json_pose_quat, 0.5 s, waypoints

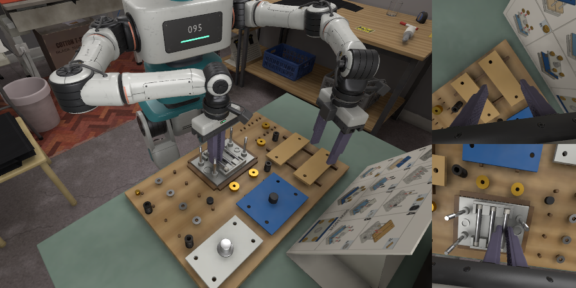R 445 -97 63, 0 0 -100, 21 -98 0, 11. L 601 164 104, 0 1 -100, 97 -26 0, 72. Base. Camera 890 -369 619, -62 38 -69, 51 86 1
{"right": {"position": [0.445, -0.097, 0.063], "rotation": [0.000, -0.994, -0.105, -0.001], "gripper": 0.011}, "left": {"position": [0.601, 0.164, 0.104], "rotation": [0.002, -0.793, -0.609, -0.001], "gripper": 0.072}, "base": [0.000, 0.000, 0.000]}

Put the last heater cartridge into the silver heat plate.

{"right": {"position": [0.445, -0.097, 0.051], "gripper": 0.026}}
